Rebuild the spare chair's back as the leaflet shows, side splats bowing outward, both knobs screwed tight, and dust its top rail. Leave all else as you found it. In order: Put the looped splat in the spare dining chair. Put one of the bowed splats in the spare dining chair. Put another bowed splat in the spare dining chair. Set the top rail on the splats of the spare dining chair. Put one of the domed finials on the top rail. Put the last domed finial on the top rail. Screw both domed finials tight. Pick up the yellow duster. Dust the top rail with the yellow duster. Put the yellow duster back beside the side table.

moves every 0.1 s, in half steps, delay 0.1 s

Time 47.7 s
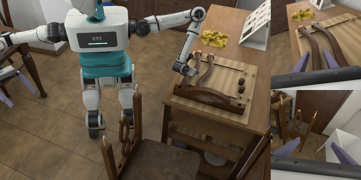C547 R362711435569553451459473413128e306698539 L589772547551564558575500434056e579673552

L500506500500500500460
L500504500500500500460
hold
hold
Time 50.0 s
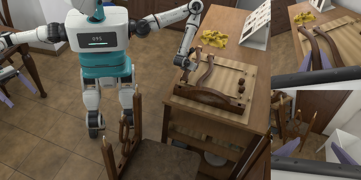C547 R362711435569553451459473413128e306698539 L586761546547567558575503434030e576667560

L436484479500498534500
L430488476502498536500
L430492474502498536500
L430496474500498536500e506520497
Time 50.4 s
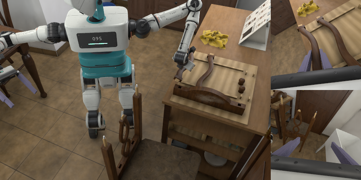C547 R362711435569553451459473413128e306698539 L573757541528576558573522436030e575666562

L429500472500500538500
L429502468500500538500
L430502464498502536500
L432502460496504536500
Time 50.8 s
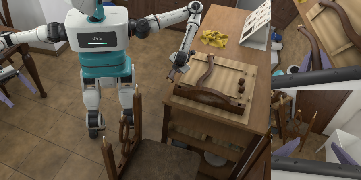C547 R362711435569553451459473413128e306698539 L557757535504581558564542436030e577671559

L435506455494504536500
L435510449492504535500
L436510443490504535500
L439512437486506535500
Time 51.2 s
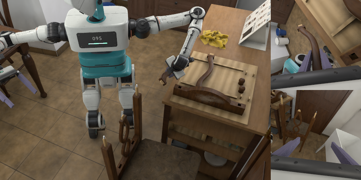C547 R362711435569553451459473413128e306698539 L542758524484582555548555432030e579676552

L441514429484508532500
L442516423483508530500
L445518415481510530500
L448518410479510528500
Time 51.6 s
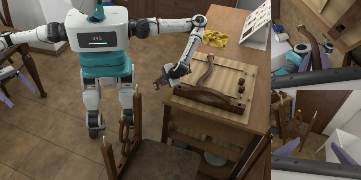C547 R362711435569553451459473413128e306698539 L528761509466581547530557423030e581682542

L452520404477510526500
L457520401477510524500
L461520399477512522500
L465520400476512517500e483530434
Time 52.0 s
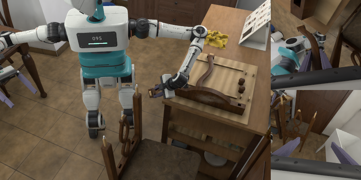C547 R362711435569553451459473413128e306698539 L517766488453580538511548413030e580691528

L469520396474512515500
L471516394474514513500
L473516396477514512500
L473516394477514510500
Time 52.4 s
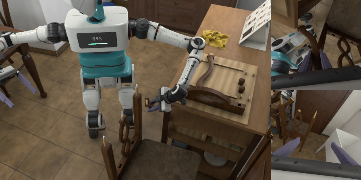C547 R362711435569553451459473413128e306698539 L510770464446579529496532405030e575698512

L473514394475514509500
L471514396475514507500e455520437
L465512398475514507500e449516434
L459512399475514507500e443516435
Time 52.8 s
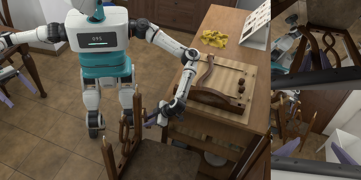C547 R362711435569553451459473413128e306698539 L503773441442579521483514402030e565705497

L452510404475514507500e438516439
L444506407475514507500e432514444
L433506418475514505500e429512448
L421506431477514508500e429510454
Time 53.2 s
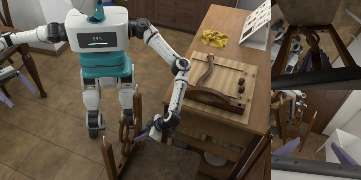C547 R362711435569553451459473413128e306698539 L492776419439578514471494404030e550708482

L421504451479512508500e443512468
L425502470483510506500e456508477
L430500482487508507500
L433498489491506507500
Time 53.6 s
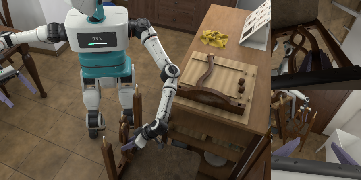C547 R362711435569553451459473413128e306698539 L475777408436576508462478410030e537711474

L448500494493504505500
L468500496496504504500
L484498500
hold
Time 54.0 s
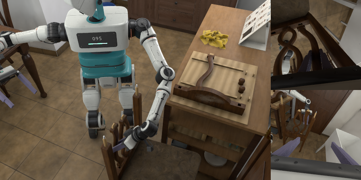C547 R362711435569553451459473413128e306698539 L463777406433574507460471413030e531712472

hold
L502500500
hold
L500506500
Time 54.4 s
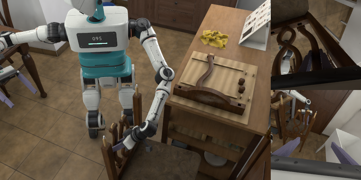C547 R362711435569553451459473413128e306698539 L463777406433574507460471413030e531712472

L500514500
L500518500
L502518500
L500516500
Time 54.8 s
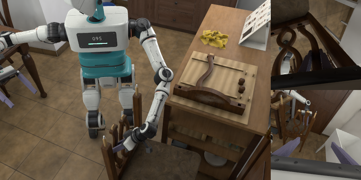C547 R362711435569553451459473413128e306698539 L463780406433574507460471413030e529714472

L500512500
L500506500
L500502500
hold
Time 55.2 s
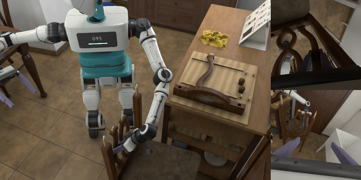C547 R362711435569553451459473413128e306698539 L463782406433574507460471413030e528715472

hold
L500506500
L500512500
L500518500
L500520502
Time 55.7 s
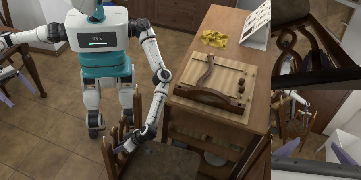C547 R362711435569553451459473413128e306698539 L463784406433574507459471413030e527715472

L500518502
L500514500500500500520
L500504500
L500502500
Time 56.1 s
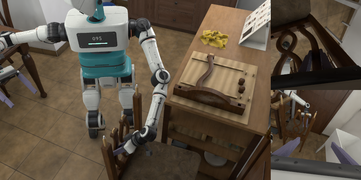C547 R362711435569553451459473413128e306698539 L463787406433574507460471413030e525717472

L500500500
hold
hold
hold
